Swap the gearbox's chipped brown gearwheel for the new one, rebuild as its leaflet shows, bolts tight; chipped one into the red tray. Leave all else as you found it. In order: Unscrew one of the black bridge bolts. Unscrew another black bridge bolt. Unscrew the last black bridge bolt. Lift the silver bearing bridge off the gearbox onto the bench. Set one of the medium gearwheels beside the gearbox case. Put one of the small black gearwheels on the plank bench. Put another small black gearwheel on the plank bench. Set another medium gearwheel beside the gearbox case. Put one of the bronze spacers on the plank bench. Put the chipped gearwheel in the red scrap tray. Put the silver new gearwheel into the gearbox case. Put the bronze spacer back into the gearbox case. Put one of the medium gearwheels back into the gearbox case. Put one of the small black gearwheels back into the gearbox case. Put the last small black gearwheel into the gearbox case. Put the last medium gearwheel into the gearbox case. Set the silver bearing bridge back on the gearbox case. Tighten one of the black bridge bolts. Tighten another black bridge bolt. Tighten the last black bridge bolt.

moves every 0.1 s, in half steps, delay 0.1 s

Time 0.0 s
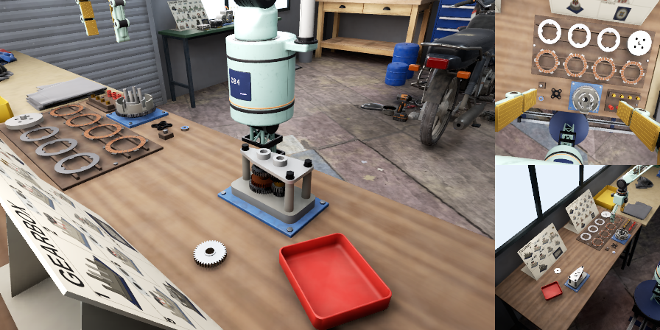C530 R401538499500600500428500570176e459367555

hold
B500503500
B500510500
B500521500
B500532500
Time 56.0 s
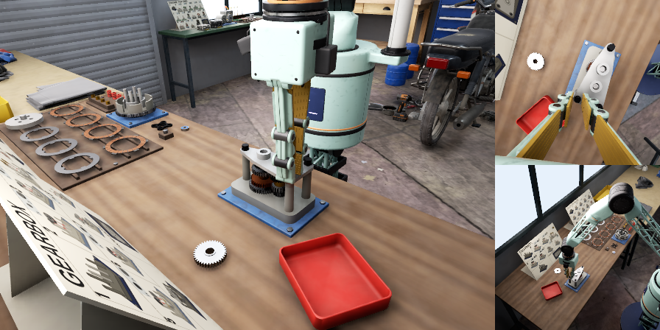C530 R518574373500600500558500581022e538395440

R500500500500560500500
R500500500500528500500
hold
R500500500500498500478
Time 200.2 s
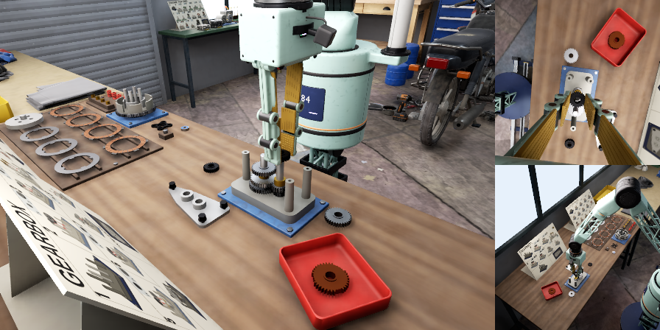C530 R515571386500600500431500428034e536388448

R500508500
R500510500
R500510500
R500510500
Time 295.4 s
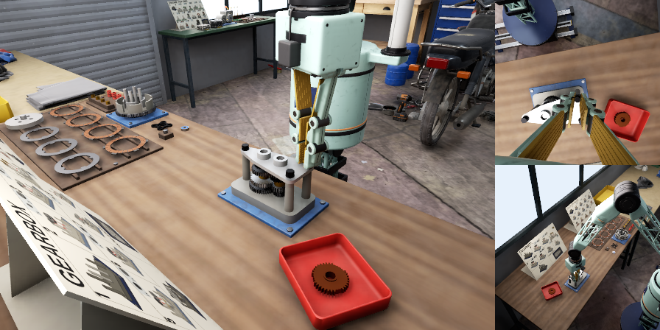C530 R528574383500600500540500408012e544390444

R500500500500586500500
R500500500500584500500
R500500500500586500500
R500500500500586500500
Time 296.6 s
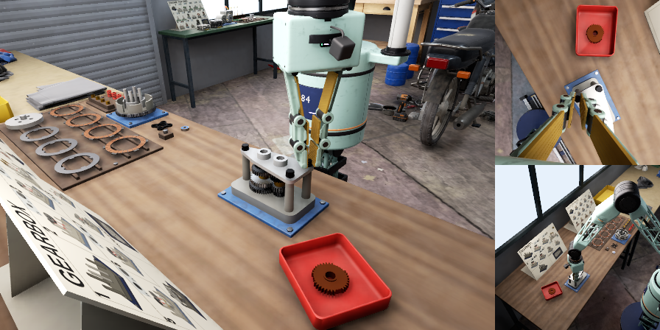C530 R528574383500600500401500488012e544390444

R500500500500584500500
R500500500500584500500
R500500500500586500500
R500500500500586500500
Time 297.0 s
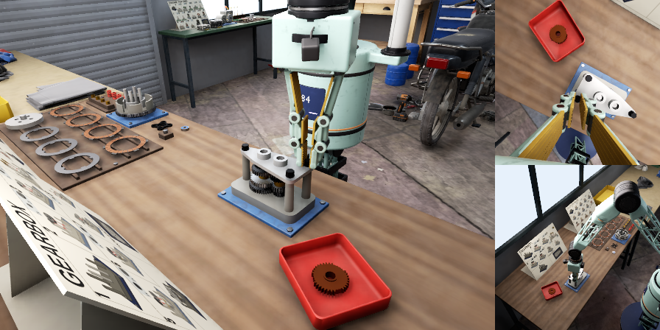C530 R528574383500600500412500548012e544389444

R500500500500586500500
R500500500500586500500
R500500500500586500500
R500500500500586500500
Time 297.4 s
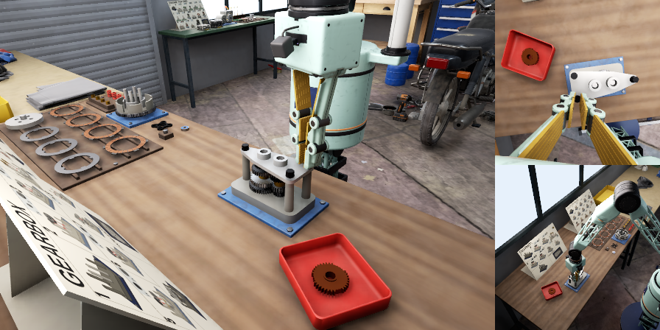C530 R528574383500600500456500590012e544389444

R500500500500586500500
R500500500500584500500
R500500500500584500500
R500500500500586500500
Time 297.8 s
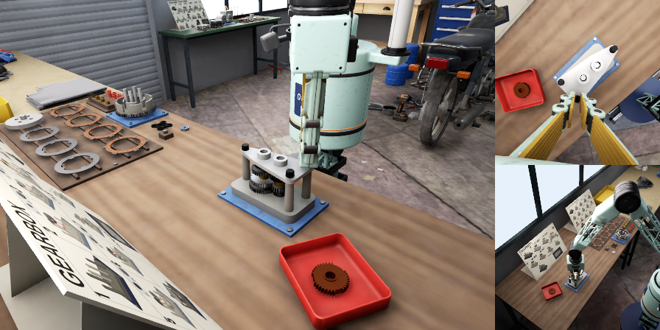C530 R528574383500600500516500599012e544389444

R500500500500586498500
R500500500500586498500
R500500500500586500500
R500500500500574502510
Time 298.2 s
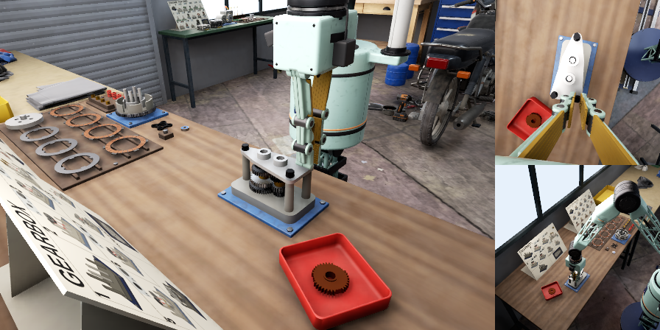C530 R528574383501600500571500570012e544389444

R500500500500544500500
hold
hold
R500500500500488500500
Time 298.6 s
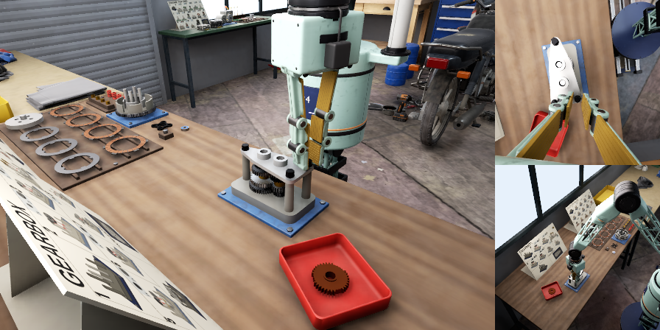C530 R528574383500600500587500549022e544389444

R500500500500458500500
R500500500500430500500
R500500500500416500500
R500500500500414500500
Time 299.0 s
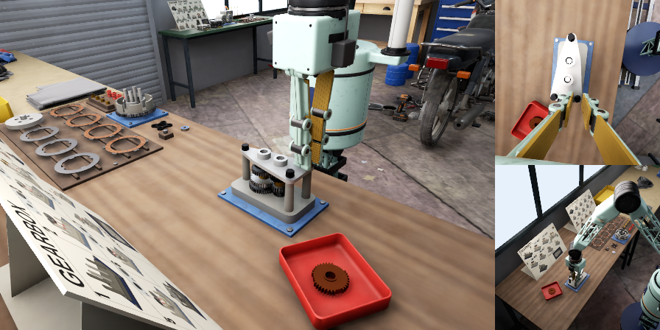C530 R528574383500600500566500575022e544389444

R500500500500414500500
R500500500500414500500
R500500500500414500500
R500500500500414500500
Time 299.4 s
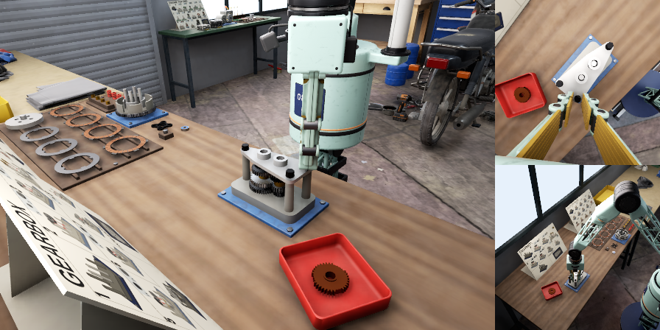C530 R528574383500600500510500600022e544390444

R500500500500414500500
R500500500500416500500
R500500500500416500500
R500500500500414500500
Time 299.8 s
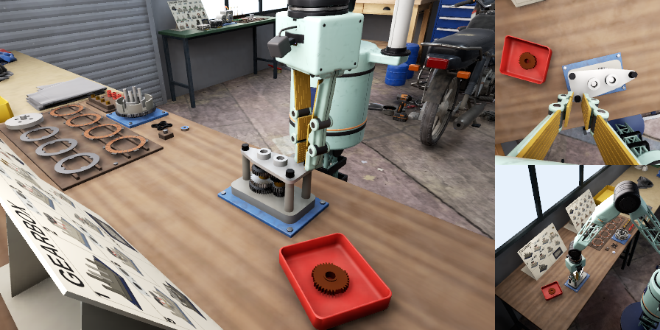C530 R528574383500600500450500587022e544390444

R500500500500414500500
R500500502500414500500
R500500502500414500500
R500500500500414500500
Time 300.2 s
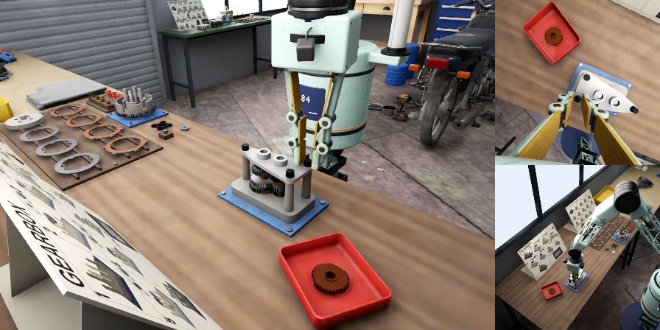C530 R528574383500600500409500541022e544390444

R500500498500416500500
R500500500500416500500
R500500500500414500500
R500500500500414500500
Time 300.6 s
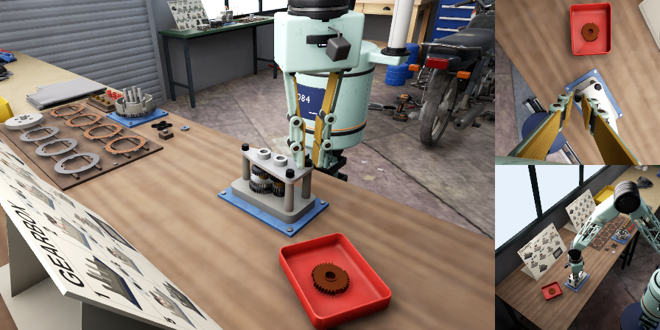C530 R528574383500600500402500481022e544390444

R500500500500414500500
R500500500498416500500
R500500500498416500500
R500500500500414500500
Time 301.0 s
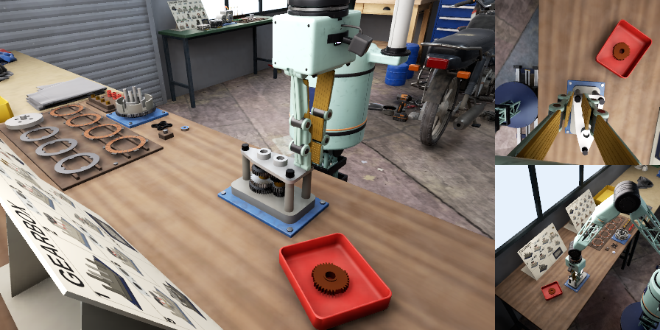C530 R528574383500600500431500428022e544390444

R500500500500414500500
R500500500500414500500
R498500500500414500500
R500500500500414500500
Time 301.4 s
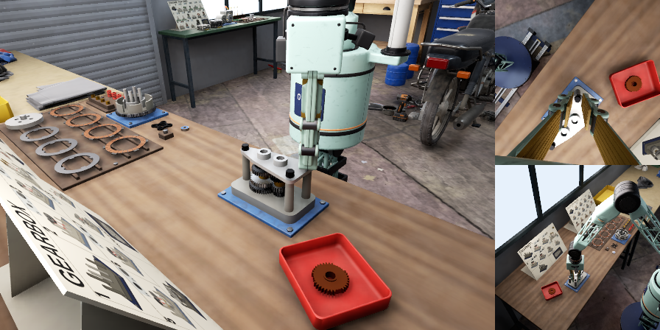C530 R528574383500600500486500401022e544390444

R500500500500416500500
R500500500500416500500
R500500500500414500500
R500500500500414500500
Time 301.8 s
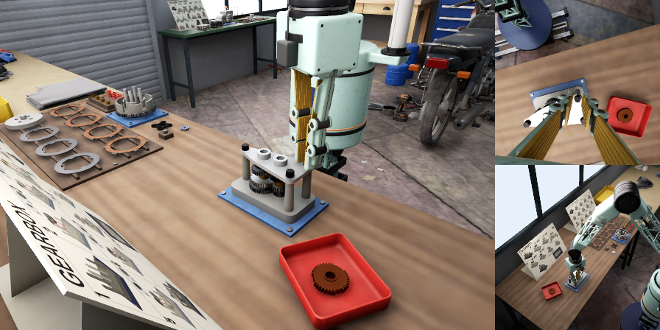C530 R528574383500600500546500411022e544390444

R500500500498414500500
R500500500500430500500
R500500502500462500500
R500500500
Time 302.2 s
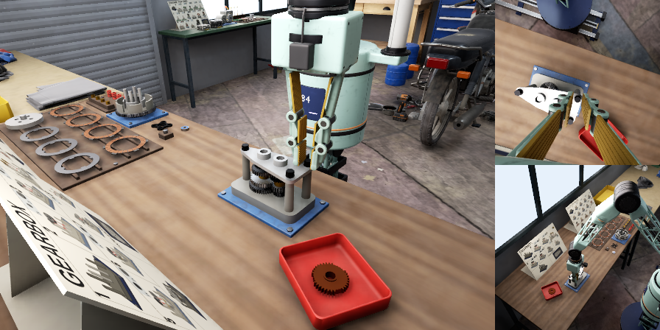C530 R528574383500600500585500448022e544390444

hold
R500500500500502500478
hold
R500500500
hold
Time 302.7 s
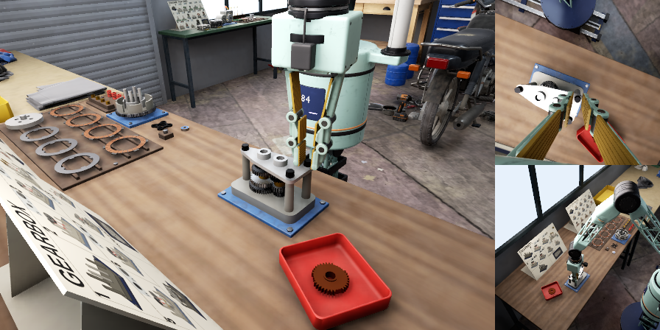C530 R528574383500600500586500449022e544390444

hold
hold
hold
hold
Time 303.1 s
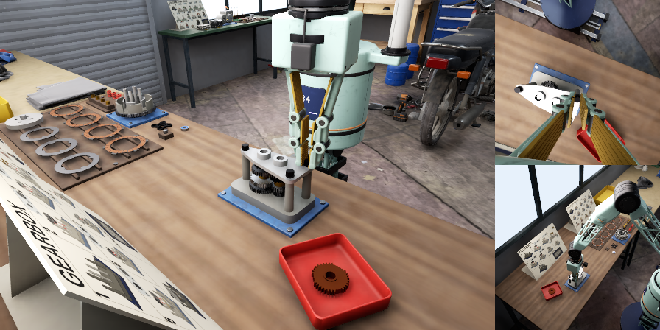C530 R528574383500600500586500449012e544390444

hold
hold
R500500500500534500500
R500500500500568500500
R500500500500584500500
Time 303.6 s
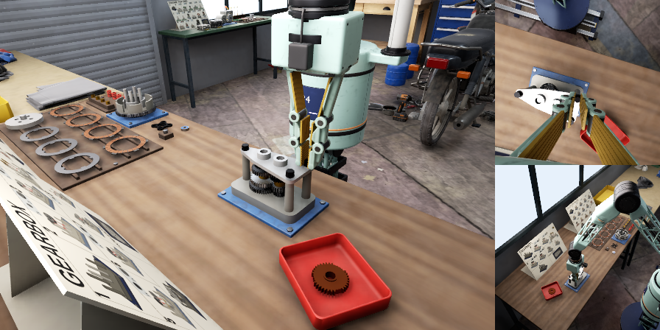C530 R528574383500600500577500436012e544390444

R500500500500582500500
R500500500500582500500
R500500500500584500500
R500500500500584500500
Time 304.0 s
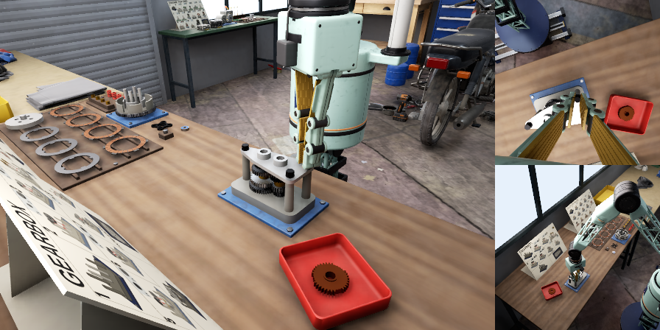C530 R528574383500600500527500404012e544390444

R500500500500584500500
R500500500500584500500
R500500500500582500500
R500500500500582500500
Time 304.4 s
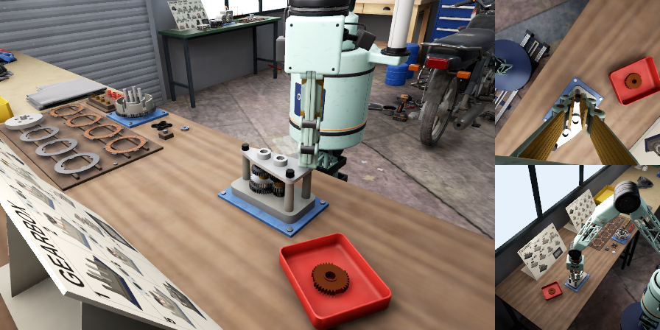C530 R528574383500600500467500406012e544390444

R500500500500584500500
R500500500500584500500
R500500500500584500500
R500500500500584500500
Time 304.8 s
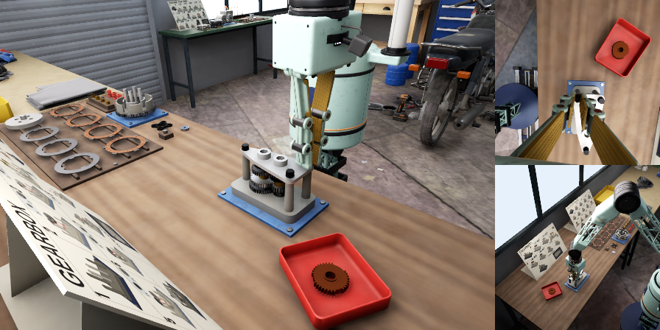C530 R528574383500600500419500441012e544390444

R500500500500584500500
R500500500500584500500
R500500500500582500500
R500500500500582500500
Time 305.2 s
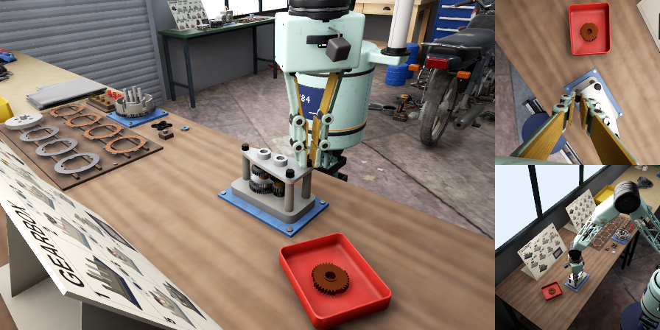C530 R528574383500600500400500497012e544390444

R500500500500584500500
R500500500500584500500
R500500500500584500500
R500500500500584500500
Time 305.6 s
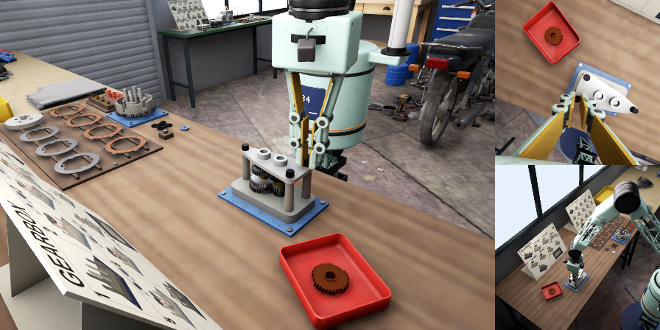C530 R528574383500600500416500554012e544390444

R500500500500584500500
R500500500500582500500
R500500500500582500500
R500500500500584500500
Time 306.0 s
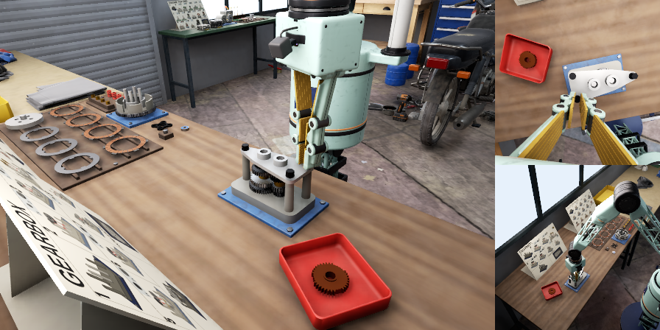C530 R528574383500600500462500592012e544390444

R500500500500584500500
R500500500500584500500
R500500500500578500500
R500500500500550500500
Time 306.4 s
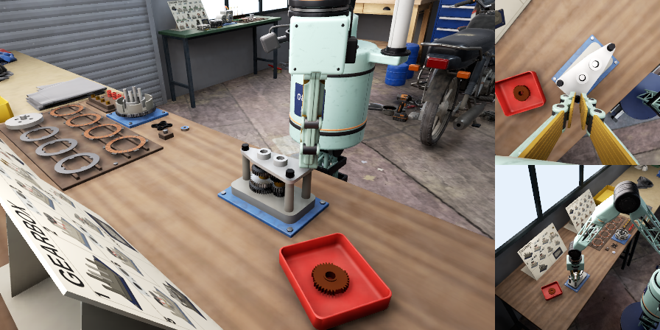C530 R528574383500600500521500598012e544390444

hold
R500500500500502500500
hold
R500500500500506500500
R500500500500534500500
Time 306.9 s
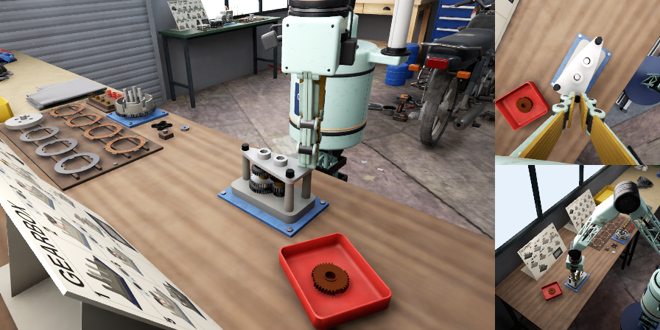C530 R528574383500600500535500593012e544390444

R500500500500564500500
R500500500500580500500
R500500500500584500500
R500500500500570500500
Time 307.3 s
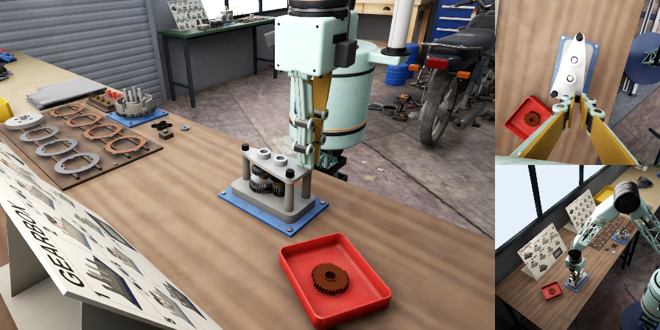C530 R528574383500600500568500574012e544390444

R500500500500538500500
hold
hold
R500500500500534500500
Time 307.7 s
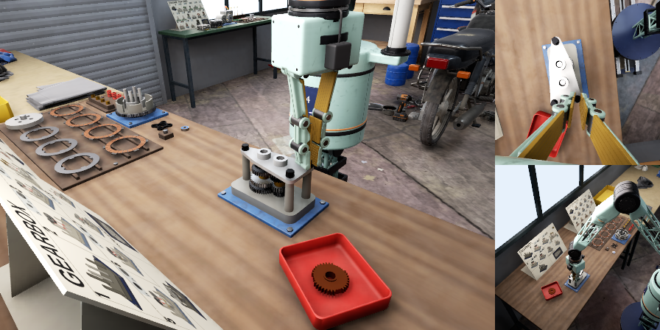C530 R528574383500600500587500549012e544390444

R500500500500568500500
R500500500500584500500
R500500500500578500500
R500500500500550500500
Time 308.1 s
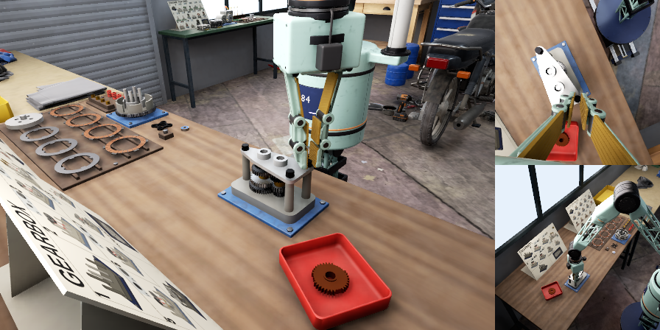C530 R528574383500600500599500514013e544390444

R500500500500520500500
hold
hold
R500500500500500500511
hold
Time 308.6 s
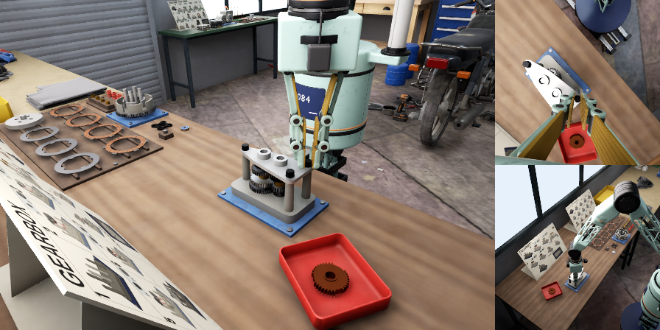C530 R528574383500600500600500492013e544390444

hold
hold
R500496500500494500500
R500484500500466500500
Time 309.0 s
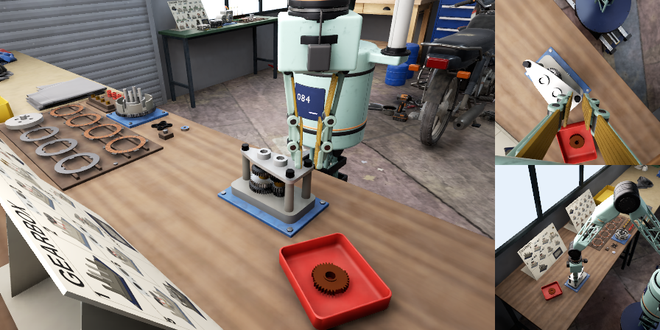C530 R528574383500600500600500492025e544390444

R500468500500436500500
R500468500500420500500
R498480500500416500500
R498494498500416500500
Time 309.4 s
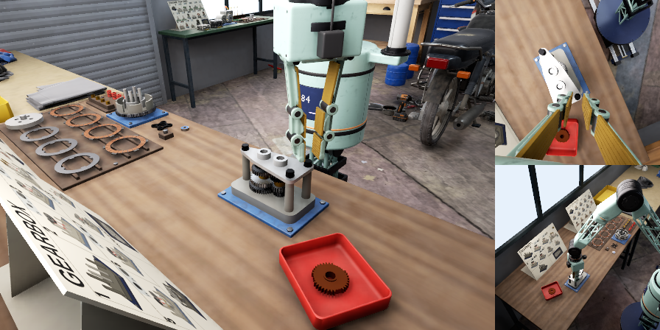C530 R528569383500600500596500529025e545387447

R497496496500416500500
R497494496500418500500
R495496495500418500500
R495496495500416500500
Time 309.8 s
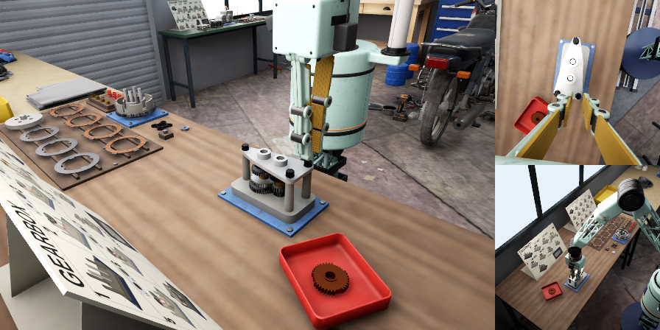C530 R527568383500600500562500578025e545386448

R495496493500416500500
R495496495500416500500
R493498495500418500500
R493500493500418500500
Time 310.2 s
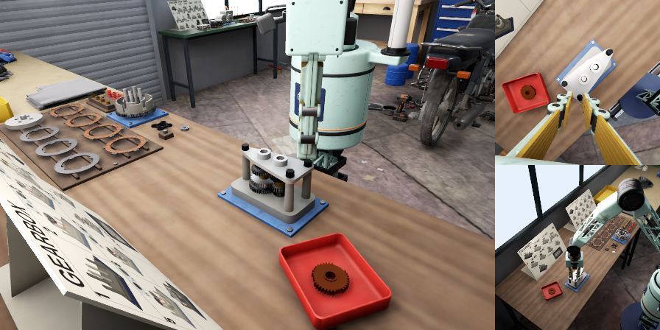C530 R526567382500600500506500600025e544386448

R493498493500418500500
R495498493500416500500
R493498493500416500500
R492500491500416500500
